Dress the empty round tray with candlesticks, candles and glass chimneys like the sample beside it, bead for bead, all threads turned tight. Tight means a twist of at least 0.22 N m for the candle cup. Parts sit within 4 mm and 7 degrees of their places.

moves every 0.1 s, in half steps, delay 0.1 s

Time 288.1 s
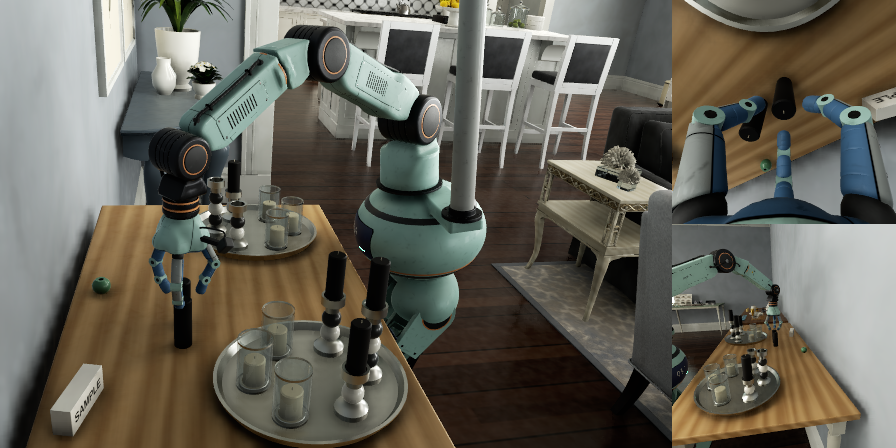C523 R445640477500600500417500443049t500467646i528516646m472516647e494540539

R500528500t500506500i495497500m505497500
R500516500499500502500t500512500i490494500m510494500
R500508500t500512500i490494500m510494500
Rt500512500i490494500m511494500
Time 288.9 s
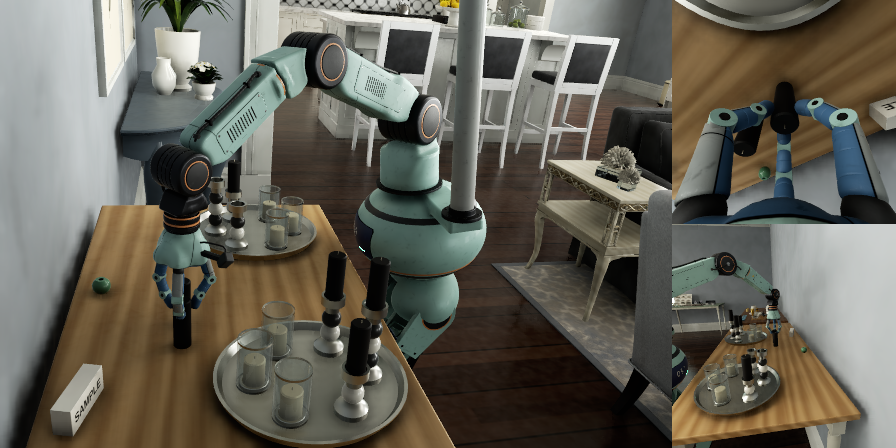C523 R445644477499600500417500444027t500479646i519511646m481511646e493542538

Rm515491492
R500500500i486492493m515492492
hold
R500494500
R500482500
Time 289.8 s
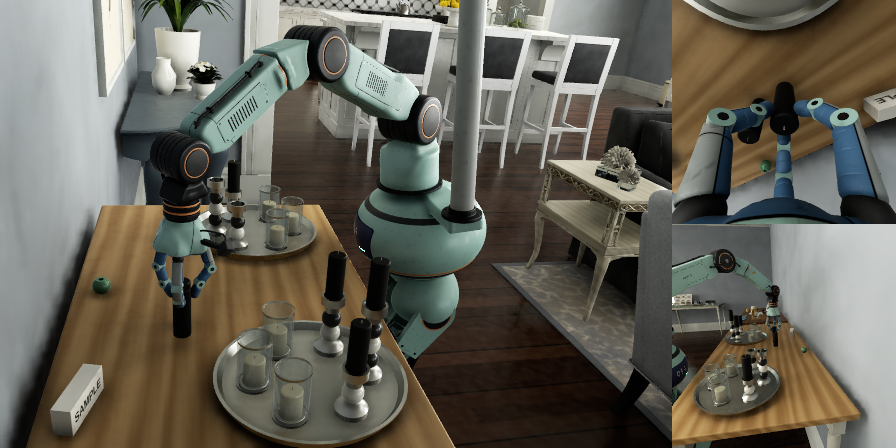C523 R444635478499600500418499443026t500479646i519510646m481510646e495535541

R502398528
R503400540501498498500
R503408553
R504418566
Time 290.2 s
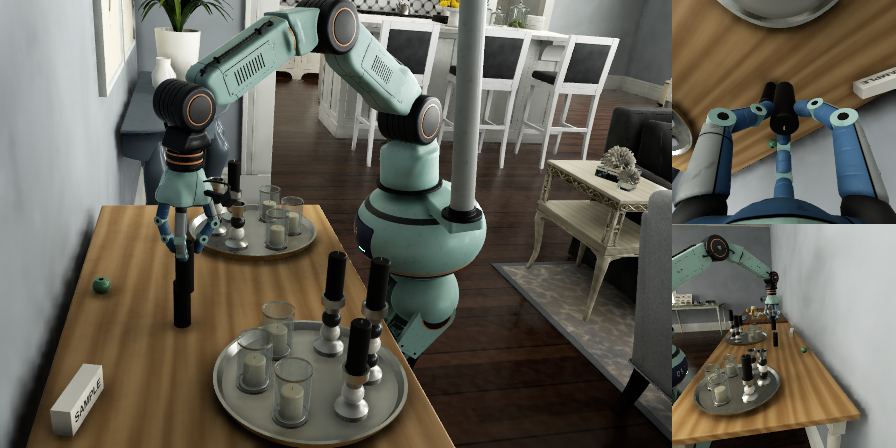C523 R445614485500600500418499443026t500479646i519510646m481510646e499521550

R504430578
R503442588
R504454595
R504466599502498501500
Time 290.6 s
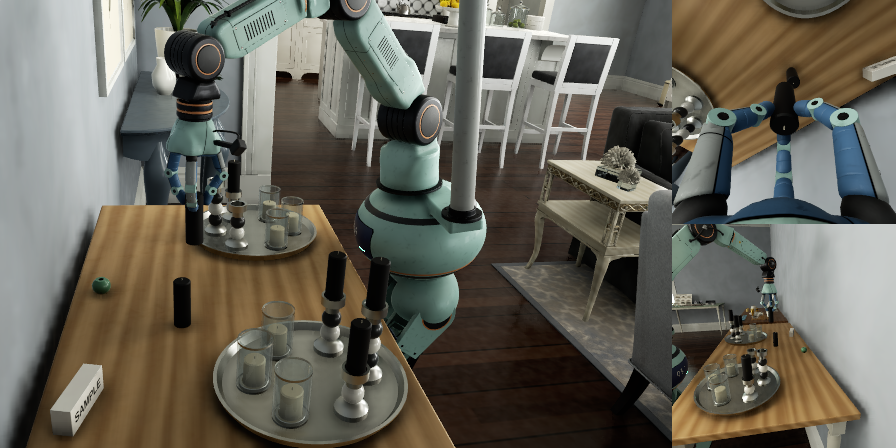C523 R446599503500600499418499443026t500479646i519510646m481510646e505507564

R506478602
R505486604
R505494606
R506500608
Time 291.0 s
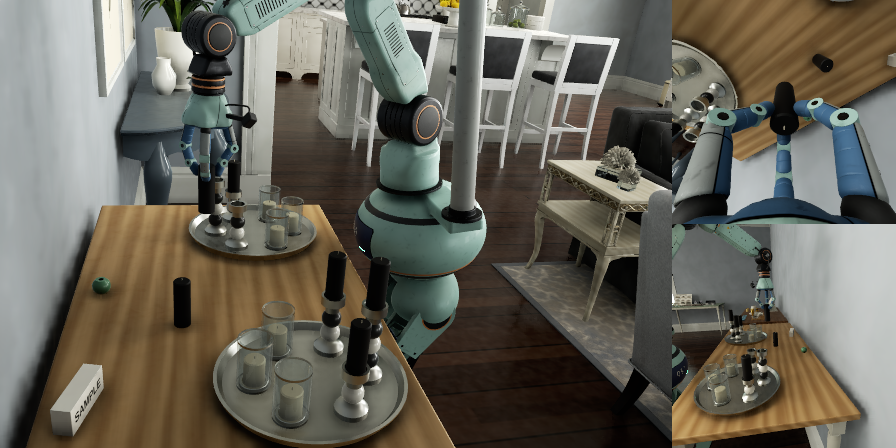C523 R447595525499600500419499442026t500479646i519510646m481510646e511498578

R506506606
R506512606501498498500
R505518604
R503522603
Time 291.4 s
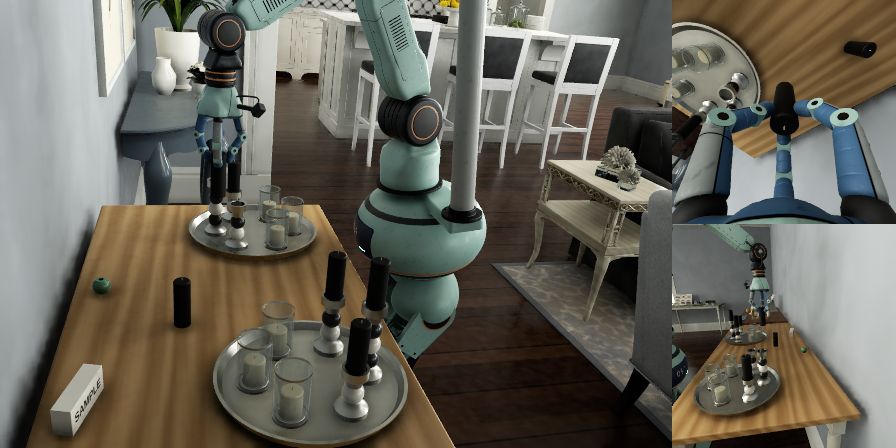C523 R448596549500600499419499441026t500479646i519510646m481510646e517493588

R505526604
R506530600
R505532591
R502532578
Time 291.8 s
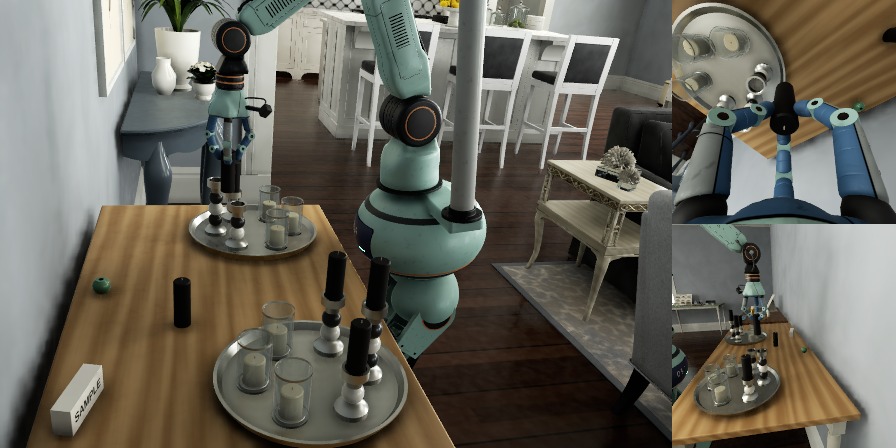C523 R449603571500600499419499441026t500479646i519510646m481510646e519491593

R502528559502498501500
R502524536
R503516520
R500506506
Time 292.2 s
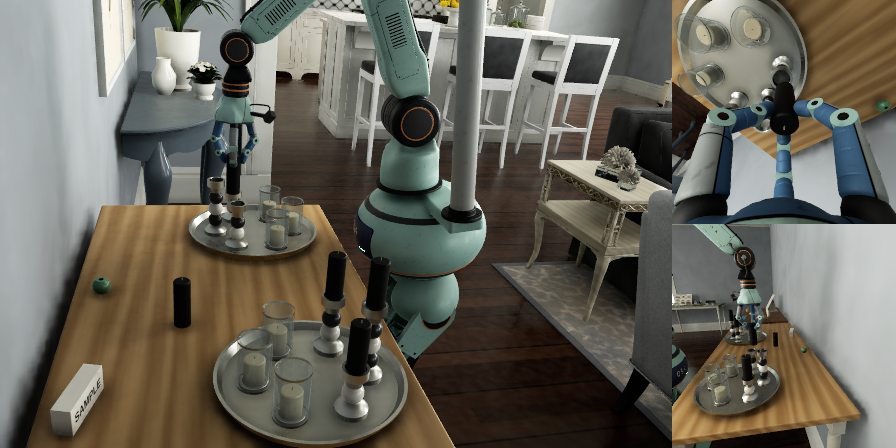C523 R449609583500600500420499440026t500479646i519510646m481510646e517492595

hold
hold
R514506494
R524514488
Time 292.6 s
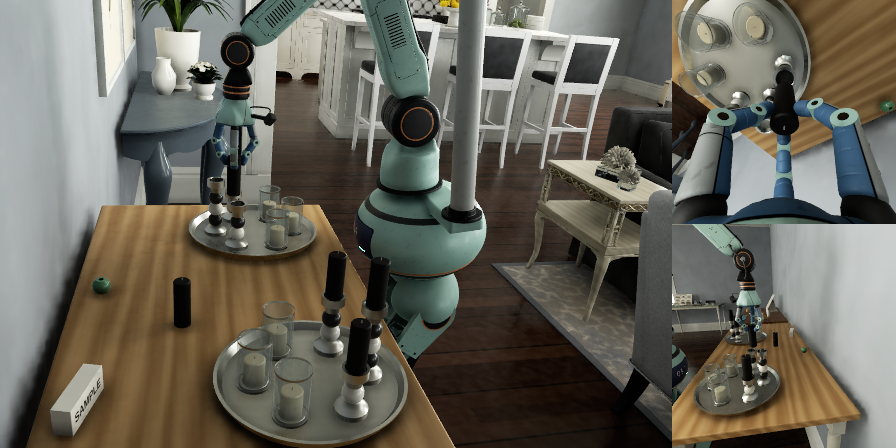C523 R450610583500600500420500440026t500479646i519510646m481510646e517492595

R517518492
R504520499501500498500
R498518501
R496514499
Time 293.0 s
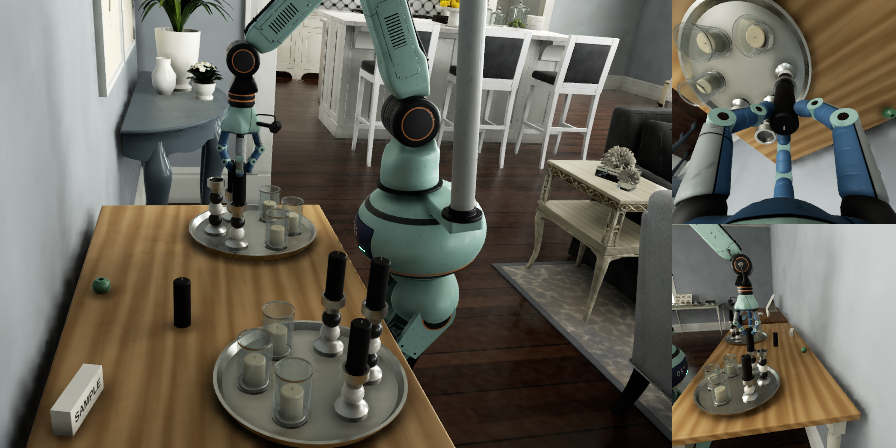C523 R452614582500600500420500440026t500479646i519510646m481510646e516492594

R500514500
R502516501
R500514500
R498510499
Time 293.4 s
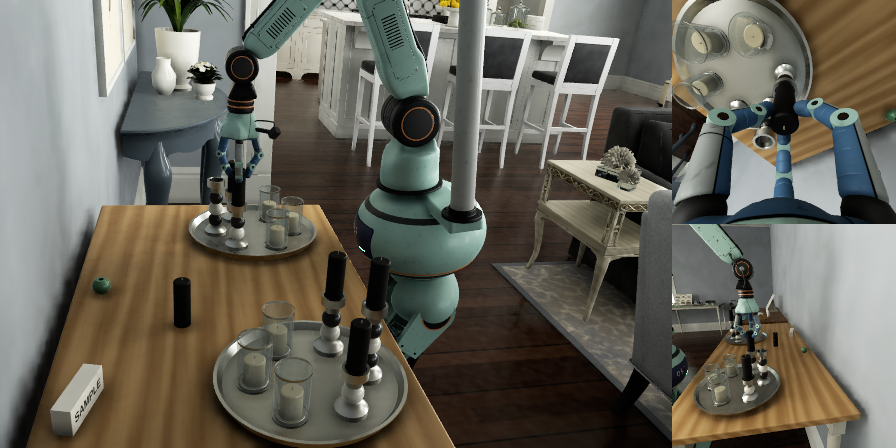C523 R452617582500600500420500440026t500479646i519510646m481510646e514493594

R500506500
Rm514491492
hold
hold
Rt500506498i493496497m508495497
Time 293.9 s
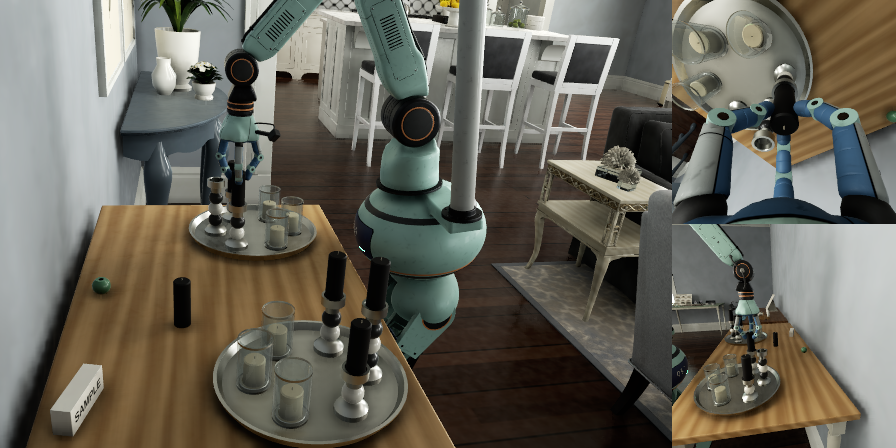C523 R452618582500600500420500440028t500479646i520511646m481511646e513493594

Rt500501500i500500501m501500500
Rt500498500i502501500m498501500
Rt500496500i503502500m497502500
Rt500493500i505503500m495503500
Rt500493500i506504500m495503500
Rt500496500i503502500
hold
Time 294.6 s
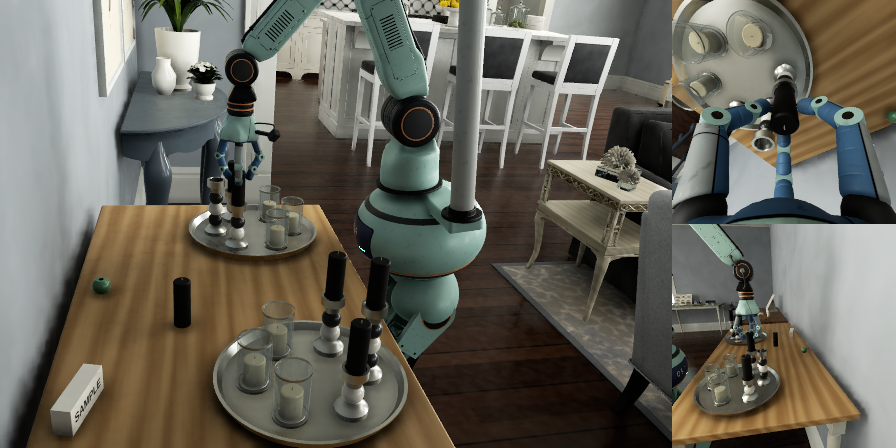C523 R452618582500600500420500440040t500471646i525514646m476514646e513493594

R500488500
R500470500
R498450491
R497436476
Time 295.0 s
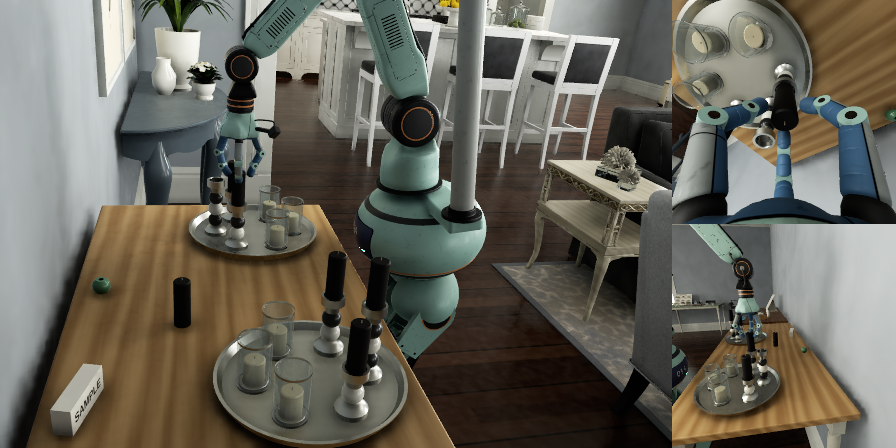C523 R452613582500600500420500440042t500471646i525514646m474514646e517492595

R494442450t500496500i503502500m497502500
R488464419500498500500
R485486402
R485504396
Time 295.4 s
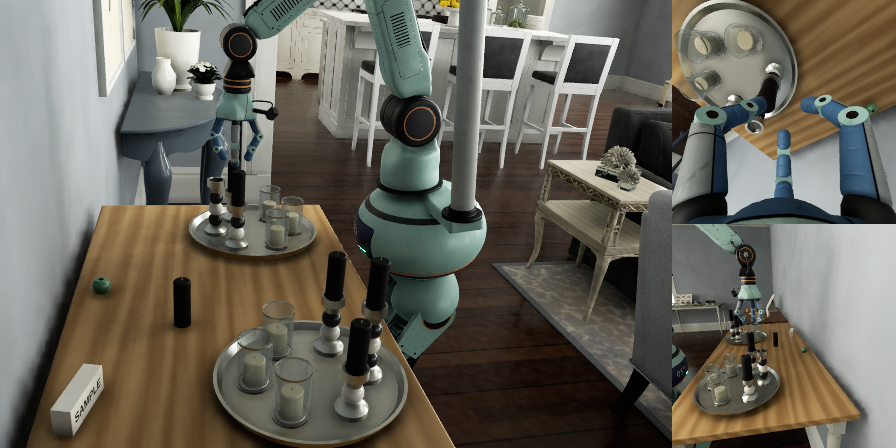C523 R450603568500600501420500440048t500468646i528516646m472516646e518492591

R484514397
R484520397498498499500
R485526400
R485530400
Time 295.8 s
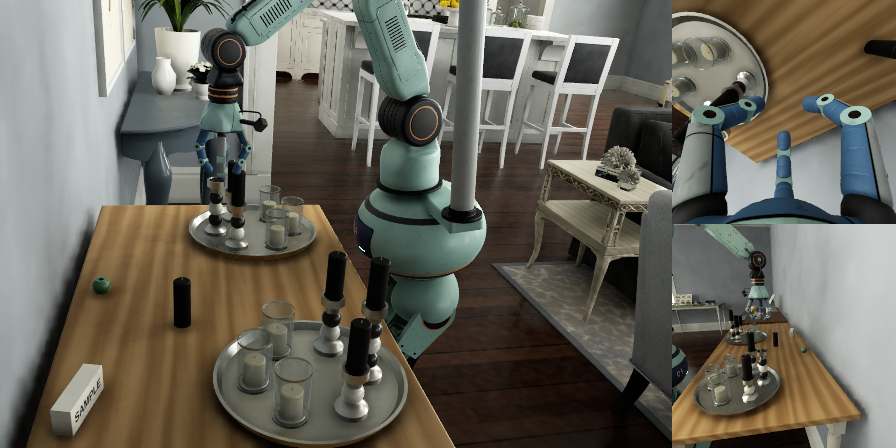C523 R447606545500600501421501439049t500467646i528516646m471516646e510497581

R485532400
R485536402499498502500
R485540402
R487542402
